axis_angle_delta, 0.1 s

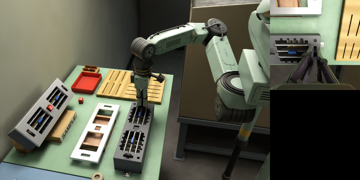R 564 -80 70, 0 0 -100, 0 -100 0, 7. Base. Camera 428 666 706, 18 -78 -61, -98 -21 -2

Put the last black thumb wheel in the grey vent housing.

position: 0.0 0.0 -0.2; gripper: 0.0
base: 0.0 0.0 0.0
